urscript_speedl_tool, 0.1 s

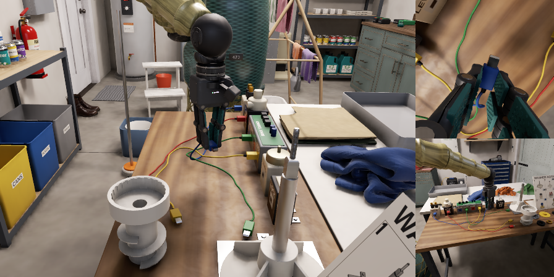R 10 323 697, 0 100 -1, -92 -1 -40, 18. Base. Camera 1242, 1 42 91, 100 -2 0

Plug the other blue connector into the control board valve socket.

speedl(in_tool([-0.172, -0.156, -0.033, -0.06, -0.04, -1.16]), a=5)
rq_move(255)
set_base([0.000, 0.000, 0.00])
